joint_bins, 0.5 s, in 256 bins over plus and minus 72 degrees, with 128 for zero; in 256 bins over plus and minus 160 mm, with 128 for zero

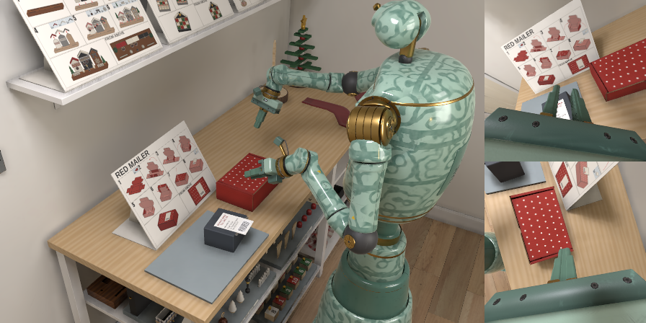R joints 56 26 -51 76 91 -92 -25, 573 -133 231, 21 37 -91, 98 -8 19, 0. L joints -10 14 -23 133 -2 -75 15, 416 188 234, 86 6 -51, -27 -78 -56, 22. Torso joints 447. Base. Camera -242 1354 1143, 43 -72 -54, -86 -52 1

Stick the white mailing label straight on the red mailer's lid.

121 124 128 118 120 140 117 0 121 143 125 126 120 136 122 61 128 128 128 128
